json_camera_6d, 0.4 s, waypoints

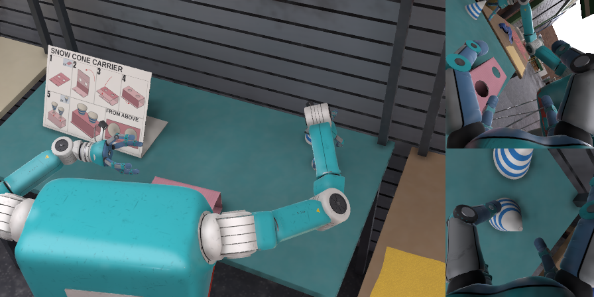R 327 -26 1960, 26 31 92, 89 30 -35, 67, tips 0 -40 123, 96 0 109, 0 40 123, -92 0 112. L -266 19 1837, 99 5 -15, -3 -85 -53, 104, tips 0 59 123, 58 0 123, 0 -58 123, -58 0 123. Base. Camera 1536, -7 -69 -72
{"right": {"position": [0.327, -0.026, 1.960], "rotation": [0.383, -0.902, 0.197, 0.887, 0.300, -0.349], "gripper": 0.067, "thumb": [0.000, -0.040, 0.123], "index": [0.096, 0.000, 0.109], "middle": [0.000, 0.040, 0.123], "ring": [-0.092, 0.000, 0.112]}, "left": {"position": [-0.266, 0.019, 1.837], "rotation": [0.155, -0.529, 0.834, -0.034, -0.847, -0.531], "gripper": 0.104, "thumb": [0.000, 0.059, 0.123], "index": [0.058, 0.000, 0.123], "middle": [0.000, -0.058, 0.123], "ring": [-0.058, 0.000, 0.123]}, "base": [0.000, 0.000, 0.000]}

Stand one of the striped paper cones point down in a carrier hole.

{"right": {"position": [0.330, 0.011, 1.999], "rotation": [0.382, -0.905, 0.190, 0.887, 0.301, -0.350], "gripper": 0.051, "thumb": [0.000, -0.031, 0.123], "index": [0.097, 0.000, 0.108], "middle": [0.000, 0.032, 0.123], "ring": [-0.096, 0.000, 0.108]}, "left": {"position": [-0.266, 0.018, 1.836], "rotation": [0.156, -0.530, 0.834, -0.034, -0.847, -0.531], "gripper": 0.104, "thumb": [0.000, 0.058, 0.123], "index": [0.059, 0.000, 0.123], "middle": [0.000, -0.059, 0.123], "ring": [-0.059, 0.000, 0.123]}, "base": [0.000, 0.000, 0.000]}
